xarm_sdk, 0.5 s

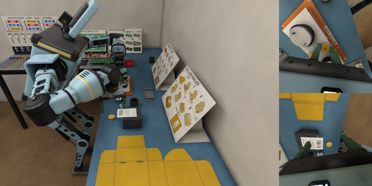R 398 -394 167, -1 -1 -100, -96 -27 1, 102. L 414 102 58, 0 0 -100, -68 74 0, 31. Base. Camera 485 -1066 700, 6 83 -55, 100 -7 1
right.set_servo_cartesian([397.7, -393.7, 166.8, 179.4, -0.3, -74.6])
right.set_gripper_position(785)
left.set_servo_cartesian([413.5, 102.4, 58.3, 179.9, 0.1, -137.4])
left.set_gripper_position(238)
base.move(0.0, 0.0, 0.0)

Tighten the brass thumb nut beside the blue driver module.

right.set_servo_cartesian([397.7, -393.7, 167.4, 179.4, -0.2, -74.6])
left.set_servo_cartesian([413.3, 102.2, 58.4, 179.9, 0.1, -115.3])
left.set_gripper_position(0)
base.move(0.0, 0.1, 0.0)
